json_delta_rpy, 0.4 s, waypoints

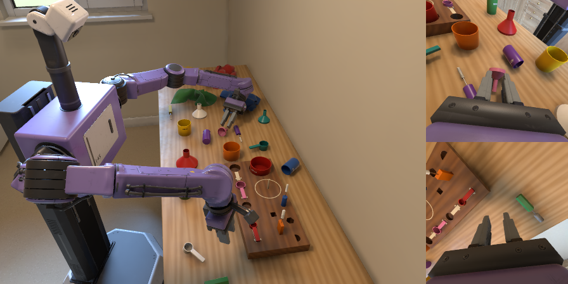R 586 -253 132, 14 8 -99, -24 -97 -11, 29. L 503 399 44, -32 -77 -55, -93 38 0, 24. Base. Camera 634 -765 844, -13 78 -61, 99 16 0

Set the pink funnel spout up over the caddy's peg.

{"right": {"position": {"x": 0.2, "y": 0.1, "z": -0.2}}, "left": {"position": {"x": -0.4, "y": -0.3, "z": -23.6}, "rotation": {"roll": 0.1, "pitch": 0.0, "yaw": 0.0}}}
